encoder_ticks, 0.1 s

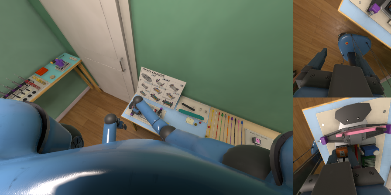R joints -43 21 63 4 -82 -27, 422 123 862, -2 7 -100, 94 -34 -4, 35. L joints 11 -29 122 0 -93 -11, 255 250 904, 0 0 -100, 0 -100 0, 94. Torso joints 818. Base. Camera 96 7 1727, 49 5 -87, 11 -99 0
1559,2282,2769,2091,1113,1736,35,2174,1723,3435,2048,987,1922,94,818,0,0,2048

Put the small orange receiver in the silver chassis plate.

1559,2283,2766,2091,1116,1736,0,2174,1723,3435,2048,987,1922,94,818,0,0,2048
